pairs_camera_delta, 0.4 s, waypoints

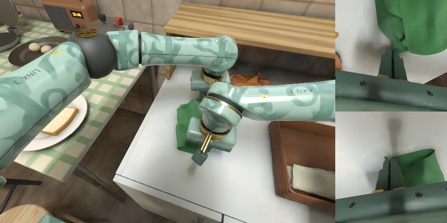R 105 116 454, -1 62 79, -96 -23 17, 2. L 130 -56 565, 0 42 91, -100 -1 1, 2. Base. Head 19 52. Camera 449, 0 -62 -79

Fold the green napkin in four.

R: position x=+1 y=-18 z=-44 rotation rx=-0.3 ry=-2.4 rz=-3.5 grip=+1 | L: position x=+0 y=-16 z=-23 rotation rx=+0.0 ry=+4.5 rz=+5.8 grip=+1 | base forward=+0 left=+0 turn_left=+0.0
